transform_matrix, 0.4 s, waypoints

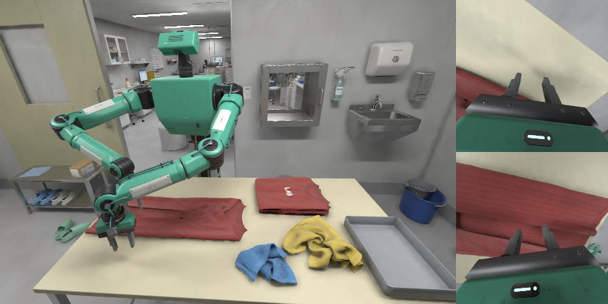R 507 -126 76, 0 0 -100, 48 -88 0, 44. L 696 -34 77, 0 0 -100, 47 -88 0, 46. Base. Camera 1131 472 679, -88 -22 -42, -22 97 -4
right matrix: 0.878 0.478 0.000 0.507 0.478 -0.878 0.005 -0.126 0.002 -0.004 -1.000 0.076; gripper: 0.044
left matrix: 0.884 0.467 -0.004 0.696 0.467 -0.884 -0.003 -0.034 -0.005 0.001 -1.000 0.077; gripper: 0.046
base: 0.000 0.000 0.000

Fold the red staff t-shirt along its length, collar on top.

right matrix: 0.878 0.478 0.000 0.507 0.478 -0.878 0.006 -0.127 0.003 -0.006 -1.000 0.076
left matrix: 0.884 0.468 -0.004 0.695 0.468 -0.884 -0.001 -0.034 -0.004 -0.001 -1.000 0.076
base: -0.034 -0.006 -0.214
